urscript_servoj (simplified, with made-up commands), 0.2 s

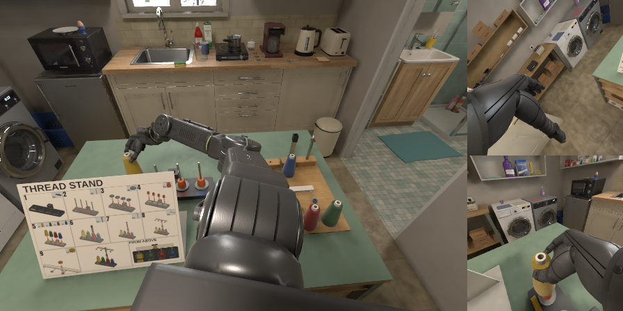R joints 8 60 2 61 98 -41 9, 529 -584 203, 43 55 -72, 78 -62 -1, 20, tips 13 16 105, 12 60 105, 6 37 56, -8 35 50, -17 32 46. L joints -19 137 54 114 108 -70 61, 447 157 581, 0 0 -100, -100 0 0, 81, tips 13 10 103, 18 -89 104, 3 -90 105, -11 -90 102, -24 -88 86. Torso joints 931. Base. Head -80 42. Camera 68 -84 727, 13 -73 -67, -98 -17 0
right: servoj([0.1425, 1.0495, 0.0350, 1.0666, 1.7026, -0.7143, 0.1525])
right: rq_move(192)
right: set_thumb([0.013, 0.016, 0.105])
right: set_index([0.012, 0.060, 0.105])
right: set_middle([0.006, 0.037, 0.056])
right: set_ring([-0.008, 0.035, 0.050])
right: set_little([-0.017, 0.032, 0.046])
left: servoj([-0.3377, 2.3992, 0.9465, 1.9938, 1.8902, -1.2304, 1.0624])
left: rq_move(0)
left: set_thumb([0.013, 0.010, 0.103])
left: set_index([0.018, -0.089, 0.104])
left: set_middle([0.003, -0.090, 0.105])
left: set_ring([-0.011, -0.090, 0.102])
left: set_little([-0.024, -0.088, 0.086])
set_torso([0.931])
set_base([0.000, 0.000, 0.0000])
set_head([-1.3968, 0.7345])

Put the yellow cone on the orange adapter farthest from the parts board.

right: servoj([0.2000, 0.9683, 0.0240, 0.9525, 1.7096, -0.7130, 0.0217])
right: rq_move(239)
right: set_thumb([0.013, 0.025, 0.103])
right: set_index([0.013, 0.052, 0.103])
left: servoj([-0.3377, 2.3979, 0.9460, 1.9942, 1.8901, -1.2304, 1.0617])
set_base([0.000, 0.000, -0.0002])
